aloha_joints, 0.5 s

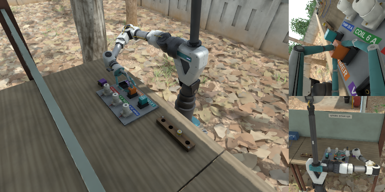R joints 63 85 -74 119 -26 52 -96, 429 -120 67, -1 94 -33, -1 -33 -94, 30, tips 0 -14 195, 23 7 198, -25 7 199. Torso joints 207. Base. Camera 897 639 775, -45 -60 -65, -80 60 1
[1.092, 1.488, -1.289, 2.083, -0.448, 0.903, -1.681, 0.17, 0.000, -0.014, 0.195, 0.023, 0.007, 0.198, -0.025, 0.007, 0.199, 0.207, 0.000, 0.000, 0.000]

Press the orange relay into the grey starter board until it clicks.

[1.097, 1.490, -1.285, 2.090, -0.455, 0.900, -1.668, 0.09, 0.000, 0.004, 0.188, -0.014, -0.011, 0.181, 0.012, -0.011, 0.181, 0.207, 0.000, 0.000, 0.000]
